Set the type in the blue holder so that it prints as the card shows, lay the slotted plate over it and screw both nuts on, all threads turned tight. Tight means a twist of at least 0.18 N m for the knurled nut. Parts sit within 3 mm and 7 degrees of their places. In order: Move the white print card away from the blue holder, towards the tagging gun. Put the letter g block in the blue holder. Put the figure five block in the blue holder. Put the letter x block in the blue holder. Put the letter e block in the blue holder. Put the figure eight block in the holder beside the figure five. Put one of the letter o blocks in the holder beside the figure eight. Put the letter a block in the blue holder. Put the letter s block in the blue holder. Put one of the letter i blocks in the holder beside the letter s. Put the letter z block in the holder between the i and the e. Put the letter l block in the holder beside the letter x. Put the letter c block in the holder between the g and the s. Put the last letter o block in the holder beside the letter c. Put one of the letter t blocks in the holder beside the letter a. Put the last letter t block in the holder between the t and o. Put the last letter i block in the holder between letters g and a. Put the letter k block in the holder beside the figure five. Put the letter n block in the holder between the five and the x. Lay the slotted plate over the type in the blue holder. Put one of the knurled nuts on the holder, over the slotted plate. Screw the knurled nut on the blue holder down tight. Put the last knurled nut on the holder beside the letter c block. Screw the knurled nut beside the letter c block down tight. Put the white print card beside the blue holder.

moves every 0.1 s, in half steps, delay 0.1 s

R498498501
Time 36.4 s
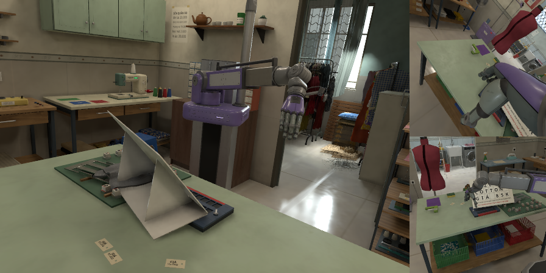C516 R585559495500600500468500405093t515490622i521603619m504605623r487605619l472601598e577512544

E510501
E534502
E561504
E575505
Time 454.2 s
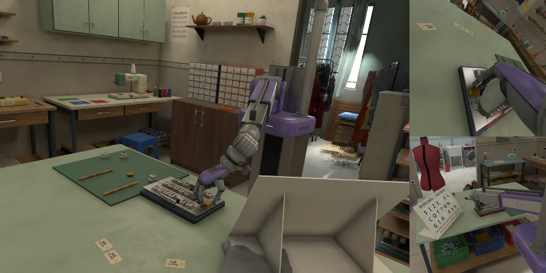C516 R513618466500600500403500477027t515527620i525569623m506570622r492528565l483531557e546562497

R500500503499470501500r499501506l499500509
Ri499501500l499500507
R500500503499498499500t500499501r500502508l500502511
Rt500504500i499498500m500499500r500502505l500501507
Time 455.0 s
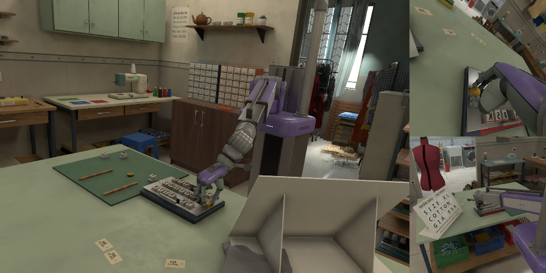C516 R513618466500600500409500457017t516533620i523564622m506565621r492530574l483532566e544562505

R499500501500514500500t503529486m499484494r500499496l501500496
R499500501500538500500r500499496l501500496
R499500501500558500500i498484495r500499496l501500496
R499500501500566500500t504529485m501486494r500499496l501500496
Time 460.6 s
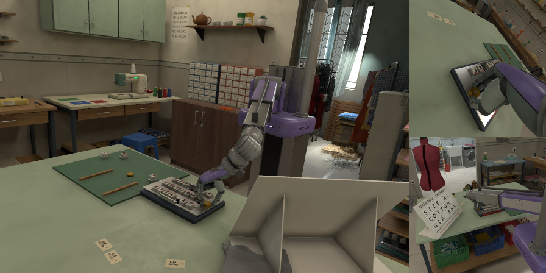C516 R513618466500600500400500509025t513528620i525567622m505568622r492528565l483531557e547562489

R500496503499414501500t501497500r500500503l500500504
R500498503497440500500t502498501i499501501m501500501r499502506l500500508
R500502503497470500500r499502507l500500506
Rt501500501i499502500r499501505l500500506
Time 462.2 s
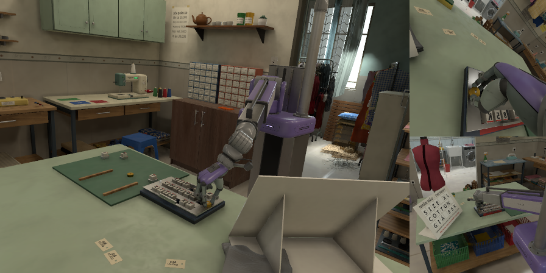C516 R513618466500600500409500458016t515533621i524563623m506564622r492530574l483531565e544562505

R499500501500558500500t504531484r500499496l501499496
R499500501500566500500i496481494r500499496l500499496
R499500504500566500500t508531484r500499496l500500496
R499500504500566500500r500499496
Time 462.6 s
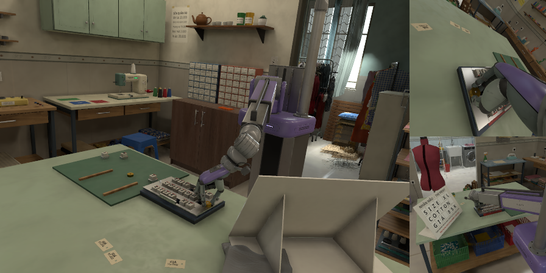C516 R513618466500600500400500496015t511533621i524562623m505563622r492529570l484530560e547562496

R500500506500568500500r500499496l500500498
R500500506501568499500t511532484r500500496l500500499
R502500507501554499500
R502500507503528500500
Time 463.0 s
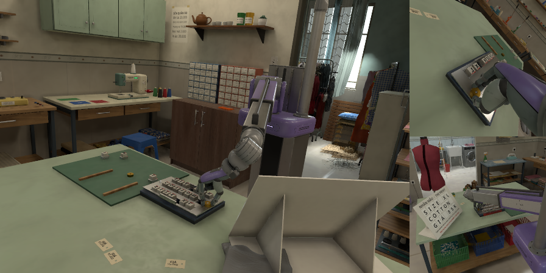C516 R512618465500600499409500541014t508533621i524561622m505564622r492528566l483531557e546562483

Rt515532483r500500497
R503500508501504499500
hold
Rt512525489i497487496m500486494r500500499
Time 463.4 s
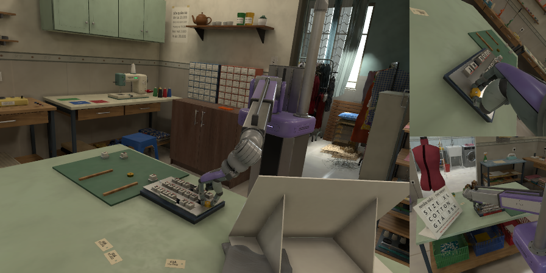C516 R512618465499600500412499547014t508533621i524561622m505564622r492528564l483531557e545563480

R503500508500498500500t504509497i499496499m500495498
R503500508500490500500t499500500i500501500m500501500r500500501
R502500507501482499500t500499500
R502500507501476499500i499500500m500501500
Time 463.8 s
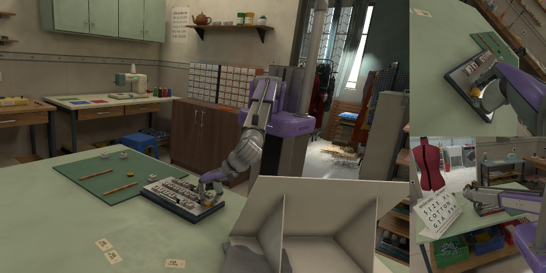C516 R513618466499600500409499542017t508531621i525563623m505565622r492528565l483531557e546563481

R501498504499474499500t500499499i499499499
R501496504499472499500t499498499i499501499m500504500r500500499
R500496503500452500500t501493500i499505499m500508500r500500503l500500502
R500496503499430501500t504494501i499506500m500506500r499501506l500500505
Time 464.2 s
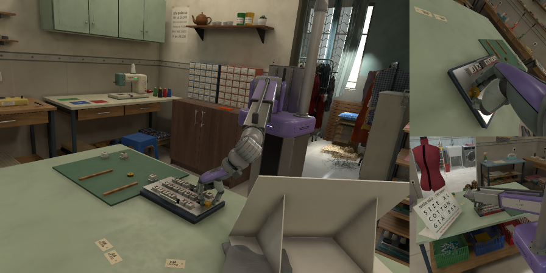C516 R513618466500600500403500523022t508529620i525566622m505567622r492528565l483531557e547562486

R500496503499418501500t505496501i499506500m501502500l500501510
R500496503499422499500t505499501i500502501l499501507
R500498503497446500500i500499501r500501503l500500503
R500500503497472500500t502501501r500501503l500501502
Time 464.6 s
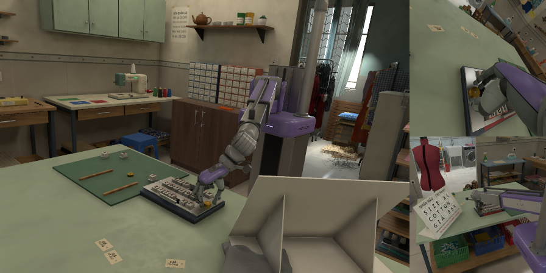C516 R513618466500600501405500470032t514524622i524571623m506571622r492529572l482531565e546562500

R501502501499488501500i500499500m500499501r500501503l500501502
Rr500501503l500501504
Rt501500500r500501503l500501502
Rt501501500i500496500m500498500l500501504
Rt500505500i500493500m500495500
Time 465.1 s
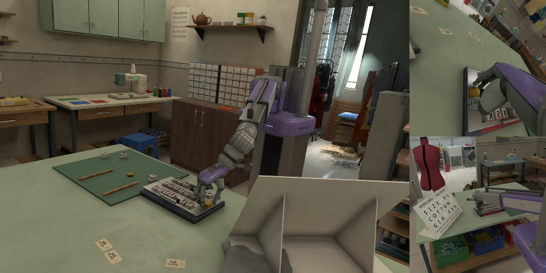C516 R513618466500600500408500462030t515525622i524570623m506570623r492531577l482532568e545562504

Rt500508500m500492500
Rt500511500i500493499m500494500
Rt501505498i499495499m500496498
Rt502517493i498489497m499490495r500499496l501499497
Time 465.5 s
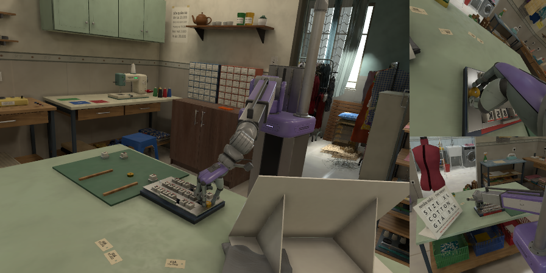C516 R513617466500600500408499462020t515530622i524565623m506565624r492531578l482533570e545562504

Rt504529486i497482495m499484492
Rt505532484i497480494m499483492r500499496l502499496
R499500504500504500500t505532484i497479494m499482492r500499496l502500496
R499500504500526500500r500499496l502500496
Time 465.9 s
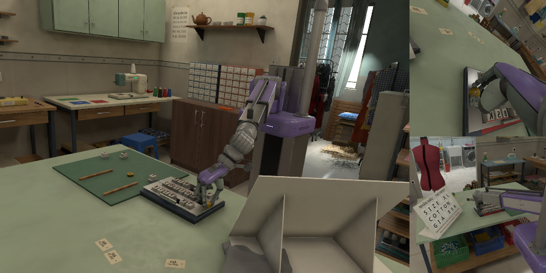C516 R513618466500600500408499462016t514532621i524563623m506564622r492530575l482532567e545562504

R497500503500548500500r500499496l501499496
R499500504500560500500t507532484i495483494r500499496l500499496
R500500506500562500500t510531485i495485495r500499496l500499496
R499500507501566499500t512528487i496488496m502485493r500499496
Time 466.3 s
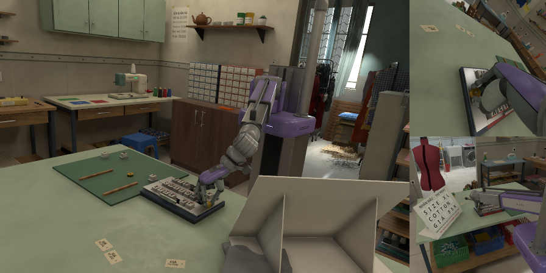C516 R513618465500600499401500487014t509532621i526559622m504564622r492529571l483531562e547562497

R500502508501566499500t513527488m502485494r500499496l501500497
R500502508501564499500i497489496m500484493r500500496
R503502508501560499500t510525489i497491497m498486494
R503502508501540499500t510524489r500500497
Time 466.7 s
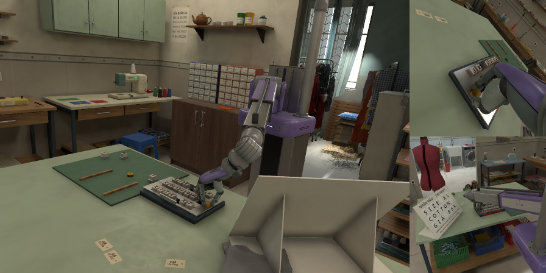C516 R512618465500600499405500531015t511532621i525558622m508565623r492528566l484530558e546562485

R502500507501518499500t511527487i496487496m500484493
Rt513531484i496484495m500482492r499501497
Rt514532483m500481492
Rt514531484m499482492
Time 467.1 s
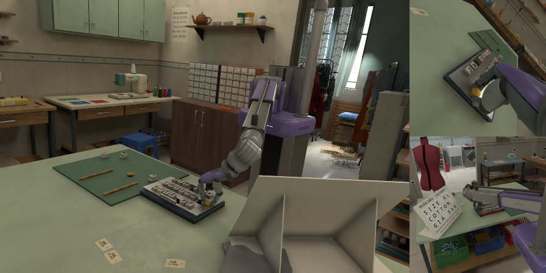C516 R512618465500600500412500547014t510532621i526559622m506564622r492528565l484531557e545562480

R502500507500500500500t507517494i497493498m499491497r500500499
R503500506500494500500t499500500i499501500m499500500r500499500
R503500506500486500500m500501500
R502500507500478500500t500499500i499501500m500501500
R500500506500476500500i499501500
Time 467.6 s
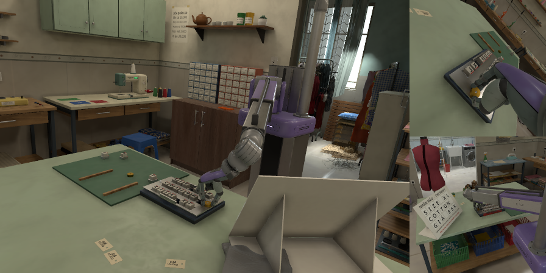C516 R513618465500600500409500542017t510531621i526560622m506565623r492528565l483530557e546562482

R500496506500476500500t500499499i499501500m500501500
R501496504500460500500t500496499i499504501m500506500r500501500l500500501
R501496504500432500500t503493500i499511500m500510500r500500503l500500505
R501496504500412500500t504495501i498512500m500508500r499502507l500499507
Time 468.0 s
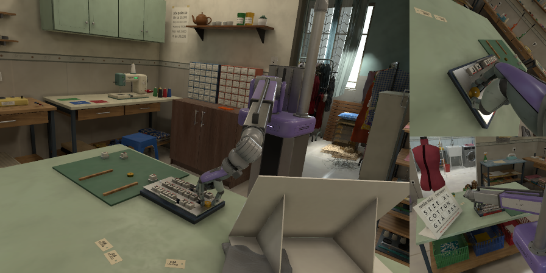C516 R513618466500600500402500522021t510529621i526563623m506567622r492528565l483530557e547562487

R500496503499406499500t504498501i499505499m500503500r499501506l499501509
R500498503497422500500i499500499m500499500r500501504l500501506
R500500503497454500500i500497499m500497500r500501503
R500500503499480501500r500501503l500501502
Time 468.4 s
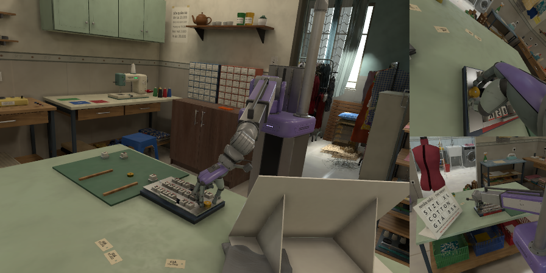C516 R513618466500600501407500462034t514524621i524572623m506574622r492529573l482531565e545562503

Rt500500501m500497500r499501503l500501502
Rt501507499i499497500l500501504
Rt501517495i499492498m500493498r500500497l501500500
R497502503t502525491i498487497m499489496r500499496l501499496
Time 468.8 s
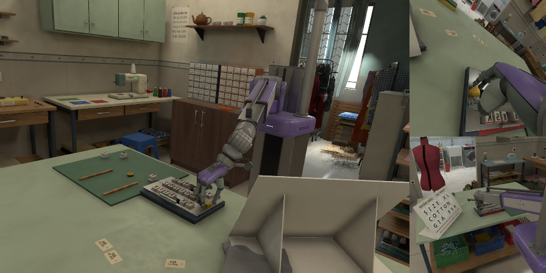C516 R513618466500600500411500454030t515526622i524570623m506571622r491531577l482532568e544562505

Rt503529486i498483495m499484494l502499496
Rt504529486r500499496l502500496
Rt504529486i498484496r500499496l501500496
R499498501500514500500t504529486i498484496r500499496
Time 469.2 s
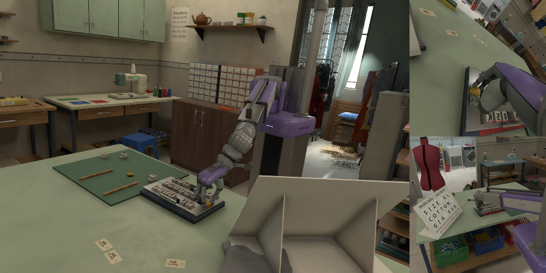C516 R513618466500600500411500454017t515533620i523565622m506564621r491530573l484531563e544562506

R499498501500540500500r500499496l500500497
R499500501500560500500t505529485i498483495r500499496l500500497
R499500501500568500500
R497500503500570500500m500488495r500500496l500500498
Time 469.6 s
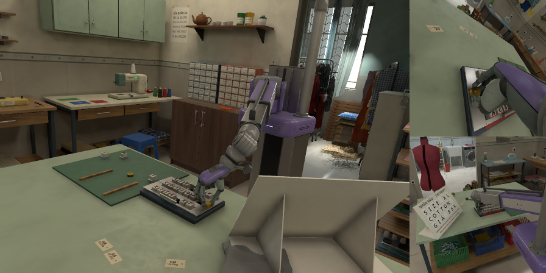C516 R513618466500600500402500482016t511533620i524564622m506565621r492528568l483531559e546562500

R497500503500570500500t511529485i497485495
R497498503501570499500
R499498504501570499500t515530485m499486495r500500497
R499498504503556500500
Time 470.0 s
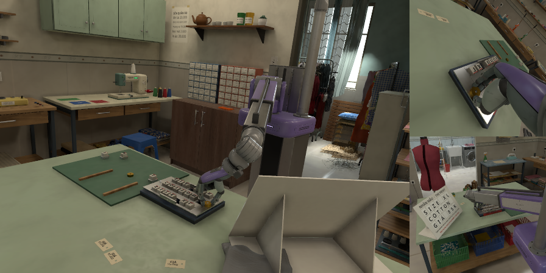C516 R513618466500600499405500530015t508534619i524563622m506565621r492528566l483531557e547563487

R500498506503530500500t515530484
hold
hold
R500500508500496500500t512523490i497490497m499489495
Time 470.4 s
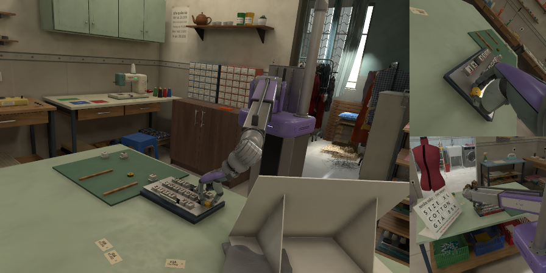C516 R513618465499600500412500547015t509534620i524562622m506566622r492528564l483531556e546563480

R500500508500490500500t504508497i499497499m500496498r500500499
R500498508500482500500t499500500i500501500m500501500r500500501
R499498507501476499500t500499500r499500500
R499496507500474500500i500501500m500501500r500500499
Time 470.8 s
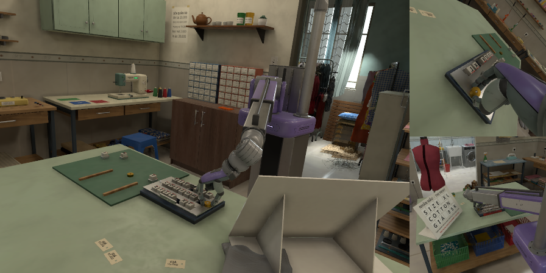C516 R513618466499600500408499538018t509532620i525564622m506566621r492528565l483531557e546563482

R500494506499470499500t500500499m500502500r500500499
R500494503499448499500t499499499i500502500m500504500
R500496503500422500500t499498499i499503500m500503500
R500496503500406500500m500501500
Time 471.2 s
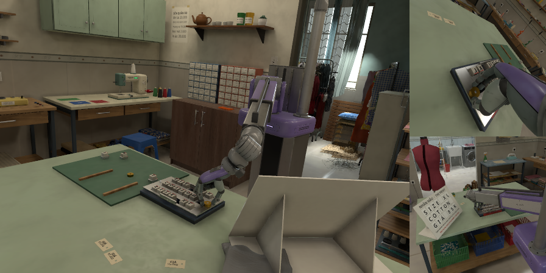C516 R513618466500600500400500508023t510529620i525566622m506569621r492528565l483531557e547562489

R500496503499408501500i500501500m500498500
R500498503497436500500t502497501i500501500m500499501r500501504l500500502
R500500503497468500500t504497502i500501501r500501506l500500508
R499500501497488500500t505497502m500501501l500500506
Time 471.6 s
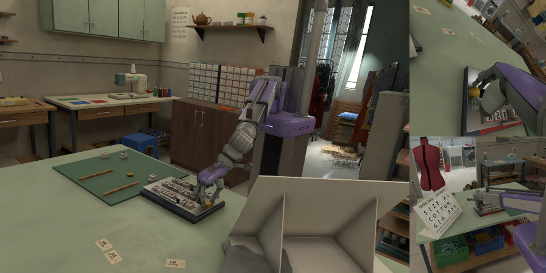C516 R513618466500600501410500457026t510527620i524568622m506569622r492529567l483531558e544562504

Rl500501509
Rt503499501i499501500r500501503
R501500501t503500501i499498500m500500501r499502507l500502507
Rt502504501i500494500m500496501r499502505
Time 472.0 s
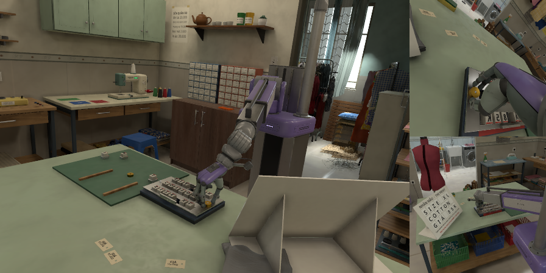C516 R513618466500600500411500454028t513526621i524569623m506569623r492530574l482531567e543562506

Rt502507501m500492500
Rt501510500i500494499m500494499
Rt501505500i500499500m500499500
Rt501501499i499498500m500498499
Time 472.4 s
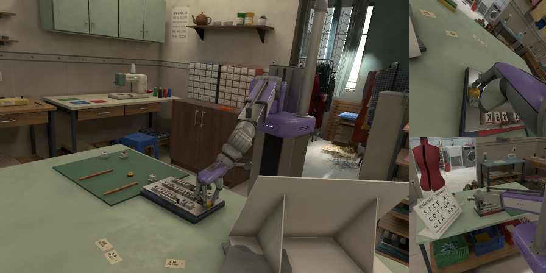C516 R513617466500600500411500454020t514530623i524564623m506565623r491532578l482532570e544562506

Rt502514494i498491498m500490496r500499498l501500499
Rt504527488i497483496m500483493r500499496l501499496
R500502503500506500500t505535482i497479494m499480491l502499496
R500502503500528500500r500499496l502499496
R500502503500552500500i497482494r500499496l502500496
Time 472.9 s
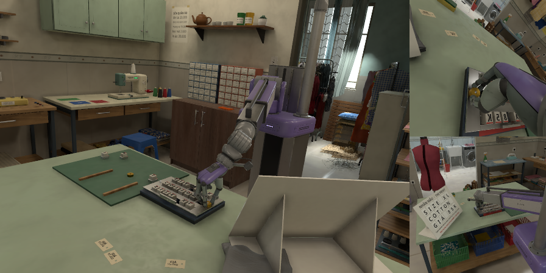C516 R513618466500600499411500455016t514532621i524562623m506563623r491531575l482531567e544562505

R500502503500564500500r500499496l501499496
R499502504500568500500t510534483i496485495r500499496l501499496
R500502506501570499500t512531485i496488496m500483493r500499496l500499496
R500502506501570499500t514527488i496491497m500485494r500499496
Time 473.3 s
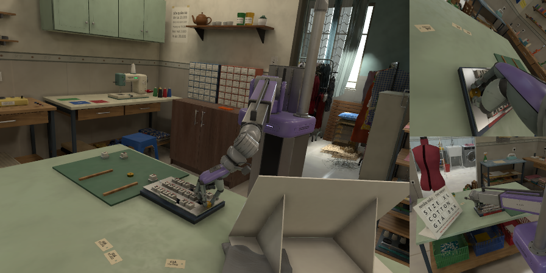C516 R513618465500600499400500494014t507532621i526558622m505564623r492530571l484530562e547562495

R502502507501570499500t516524490i496492498m500487495r500499496
R503502503501566499500t517516494i497494498m500492497r500500496l501501498
R501500501501544499500t517521492i496488497m500490496r500500496
Rt516526488i496485495m500487494r500500496
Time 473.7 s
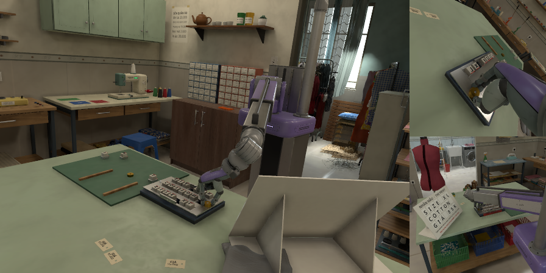C516 R513618466500600499409500540015t508533621i525562623m506562622r492528567l483530558e546562483

Rt512531485i496483495m500483493
Rt513532484i496482494m499483492r500500497
R500502503500502500500t513534482i495480493m499482491
R500502503500500500500t507518493i497490497m500491496r500500499
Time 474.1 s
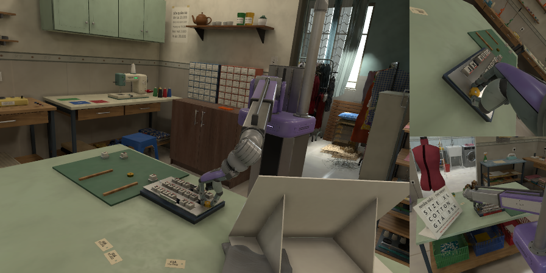C516 R513618466500600500412500547015t512532621i525562623m506563622r492528565l484531556e545563480

R501500504500494500500t501500500i500501500m501500500r500500501l500500501
R500500503500488500500t500499500m500501500l500500501
R501500501499486499500i500501500m500501500l500500501
R501500501499490499500t500500499m500501500r500500499l501500500
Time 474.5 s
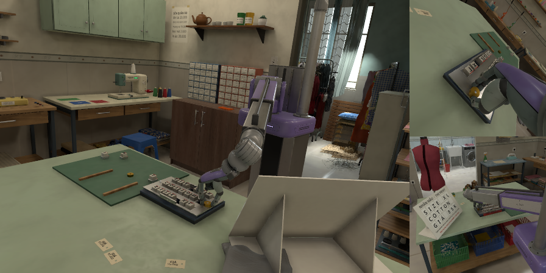C516 R513618466499600500409499542019t512530622i525564623m506564622r492528566l483531557e546563481

R500498503t500499500i500501500m500502500
R499496501500508500500t500495500i500504500m500506501r499500500l500500501
R500496500500528500500t502494501i499506500m500509501r499501505l500499505
R500498500500542500500t503496500i499505500m500506500r499501506l499500509
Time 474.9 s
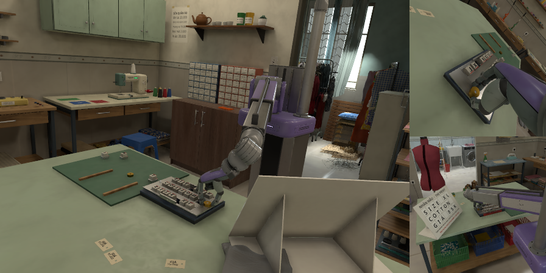C516 R513618466500600500410500543025t512527621i525567623m506568623r492528566l483531557e546562482

R501500501500542500500i499502500m500501500r500501504l499500507
R501500501500532500500m500498500r500501503
R504500499t501500500r500501503l500502505
R507498496i499499500r500501503
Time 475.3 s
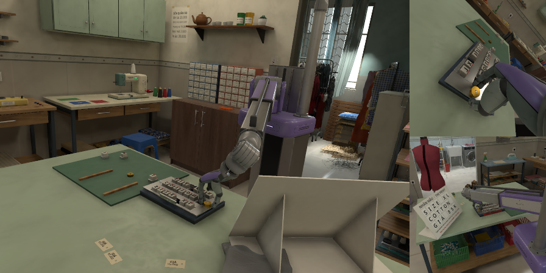C516 R513618465500600500424500565031t514525621i524571623m507572623r492530573l482530564e543563475

R511498494r500501503l500502504
R513498493r500501503
R514500491m499496499l500501502
R517500488
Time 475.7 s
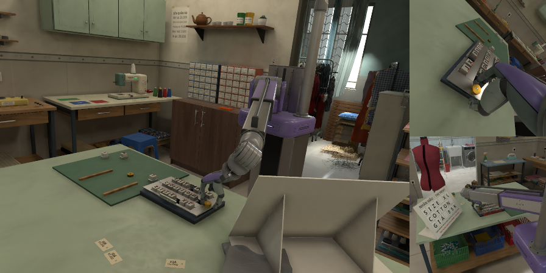C516 R514618464499600500424500565035t515525621i524573623m507575624r491531578l482532569e544563473

R518500487i500495499m499491498l500500502
R520500486i499491499m499487497l500500501
R522500485i499488499m499484497
R524500484i498484499m499479496
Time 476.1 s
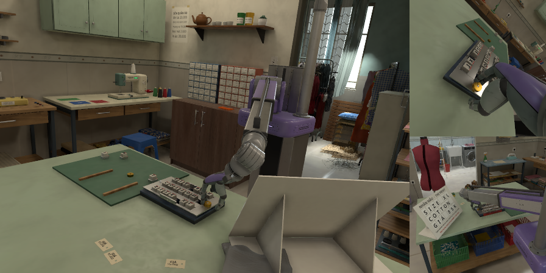C516 R516618462499600501424499565043t515525621i525581623m506583625r491532578l482532570e546563471

R525500483i498480498m499475494
R525502483i497477498m499471493
R524502484i497474497m499468492
R521502484i496472496m499466490
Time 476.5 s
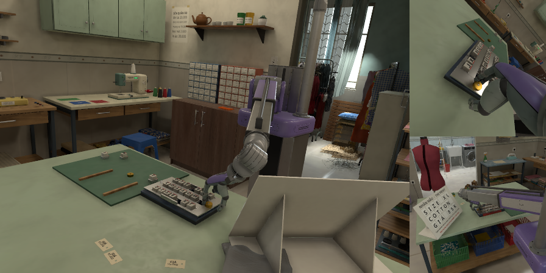C516 R518618461499600501424499565045t515525621i525583623m506585625r491532578l482532570e548563469

Ri496470495m499464488
Ri496470494m499463487
Ri496470493m499463486
Rm499468486
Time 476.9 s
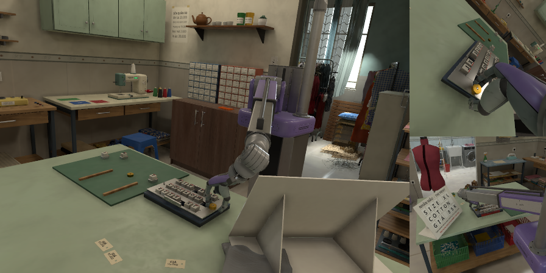C516 R519618460499600501424499565029t515525622i524567622m506571623r491532578l482532570e549563469

Rm498477488
Rt500499500i500500501m497492497
Rt500505499i501507502m497501501r500499498l501500499
R503494500t501508498i501508502m498503502r500499496l501499496
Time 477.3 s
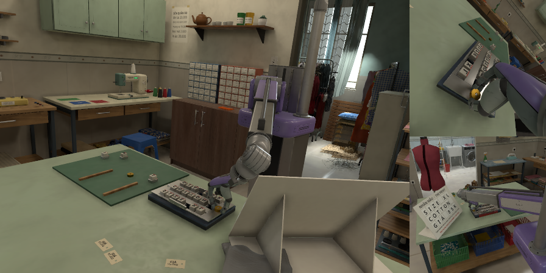C516 R520618459500600500424500565020t515524622i522558621m507560620r491532578l482532570e549563468

R497496506t500505499i501507501m499503501l502499496
R492496509t500498501i501508501m500509502r500500501l500500502
R489494511t499497501m500510502l500501502
R492488509t499498501i501506501m500507501l499501502
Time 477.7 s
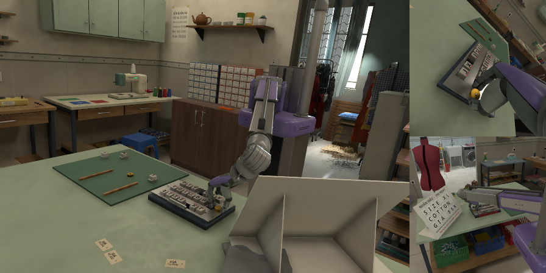C516 R520618460500600500424500565029t515524622i523568622m506567622r492531577l482532568e549563469

R496482507l500501502
R499470504i500501500l500500502
R497460506t500503499i500501500m500501500
R489456512500498500500
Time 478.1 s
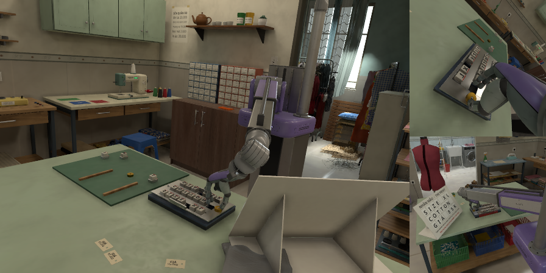C516 R519614460500600500424500565035t515522623i524572623m506572623r492531578l482532570e548560470

R475458520500492500500
R451466539500484500500t500499500
R427476558500478500500
R409488571500474500500
